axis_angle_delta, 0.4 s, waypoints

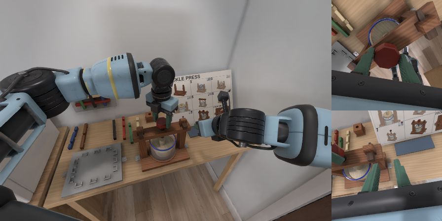R 531 -37 230, 63 34 -70, 48 -88 0, 30. L 530 117 215, 0 0 -100, -38 -93 0, 50. Base. Camera 160 19 592, 75 17 -64, 22 -98 0

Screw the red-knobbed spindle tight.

right position: 0.0 0.0 0.0
left position: 0.0 0.0 -0.1; rotation: -0.05 0.00 -1.00 5.9; gripper: 6.0
base: 0.0 0.0 0.0
